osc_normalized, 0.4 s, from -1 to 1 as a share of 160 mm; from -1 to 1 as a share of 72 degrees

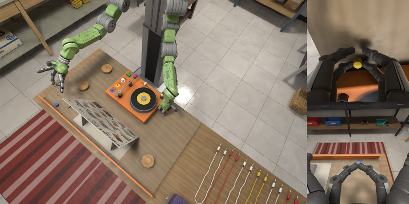R 784 -141 218, 82 1 -58, 2 -100 0, 126, tips 18 -98 131, 18 104 128, -18 7 145, -18 -7 146. L 395 452 32, 0 0 -100, 98 -18 0, 14, tips 19 16 145, 18 -14 145, -18 -17 146, -18 17 146. Base. Camera 873 589 1114, -39 -19 -90, -61 78 10

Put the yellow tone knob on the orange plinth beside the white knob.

[0.000, 0.000, 0.000, 0.000, 0.000, 0.000, -1.00, 0.000, 0.000, 0.000, 0.000, 0.000, 0.000, 0.000, 0.000, 0.000, 0.000, 0.000, 0.000, 0.000, 0.000, 0.000, 0.000, 0.000, 0.000, 1.00, 0.000, -0.027, -0.013, 0.000, 0.031, -0.017, 0.000, 0.040, -0.019, 0.000, -0.039, -0.018, 0.000, 0.000, 0.000]
